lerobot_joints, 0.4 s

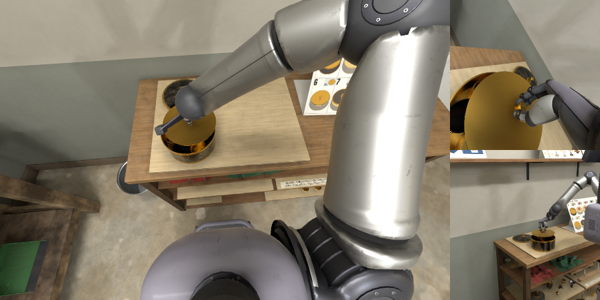R joints 134 7 46 116 72 38 -80, 450 76 129, 0 -1 -100, 95 30 0, 8, tips 12 28 104, 20 48 105, 5 48 105, -8 36 47. Torso joints 791. Base. Head -5 64. Camera 112 -6 593, 44 -4 -90, -9 -100 0
{"j1.pos": 134.5, "j2.pos": 7.3, "j3.pos": 46.2, "j4.pos": 116.1, "j5.pos": 72.2, "j6.pos": 38.5, "j7.pos": -80.5, "grip.pos": 9, "thumb_x.pos": 12.1, "thumb_y.pos": 27.8, "thumb_z.pos": 104.3, "index_x.pos": 20.4, "index_y.pos": 47.6, "index_z.pos": 105.3, "middle_x.pos": 5.3, "middle_y.pos": 48.4, "middle_z.pos": 105.3, "ring_x.pos": -8.2, "ring_y.pos": 35.9, "ring_z.pos": 47.2, "t1.pos": 790.9, "forward.pos": 0.0, "left.pos": 0.0, "turn_left.pos": 0.0, "pan.pos": -5.0, "tilt.pos": 63.9}

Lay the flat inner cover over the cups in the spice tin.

{"j1.pos": 132.7, "j2.pos": 5.5, "j3.pos": 46.7, "j4.pos": 117.0, "j5.pos": 68.4, "j6.pos": 39.4, "j7.pos": -75.6, "grip.pos": 0, "thumb_x.pos": 13.1, "thumb_y.pos": 36.2, "thumb_z.pos": 101.9, "index_x.pos": 19.2, "index_y.pos": 43.0, "index_z.pos": 103.9, "middle_x.pos": 5.1, "middle_y.pos": 44.7, "middle_z.pos": 103.7, "ring_x.pos": -8.2, "ring_y.pos": 35.5, "ring_z.pos": 47.5, "t1.pos": 791.0, "forward.pos": 0.0, "left.pos": 0.0, "turn_left.pos": 0.0, "pan.pos": -5.0, "tilt.pos": 63.8}
